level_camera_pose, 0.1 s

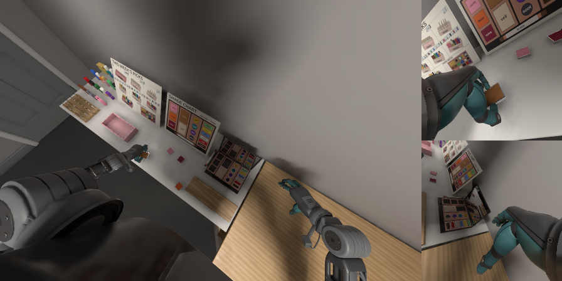R 317 633 -10, -1 100 1, -18 -1 98, 96, tips 15 -12 123, 21 106 124, 4 106 125, -13 107 122. L -430 879 241, -1 100 0, -34 0 -94, 23, tips 17 -20 107, 17 -73 108, 7 -44 67, -10 -41 59. Base. Head 35 69. Camera 896, 0 93 36, 100 0 0
R579658247499600501482499598096t500500500i500500500m500500500r500500500 L393720310499600500466500406023t500500500i500500500m500500500r500500500 B500500500 E500500

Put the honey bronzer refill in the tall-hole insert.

R579658248 L409718309499600502446501416009t501494499i501506499m500500497r500499497
